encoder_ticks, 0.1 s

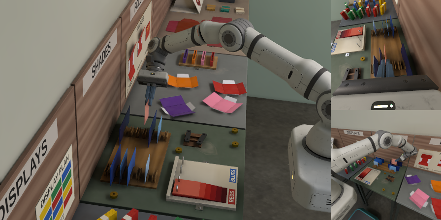R joints 31 70 51 39 88 50, 683 -216 146, 2 72 -69, 100 -4 -2, 2. Torso joints 603. Base. Camera 413 1366 1067, 11 -85 -51, -99 -16 5
2405,2841,2628,2488,3045,2616,2,603,0,0,2048

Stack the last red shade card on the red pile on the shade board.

2408,2799,2691,2523,3053,2682,0,603,0,0,2048
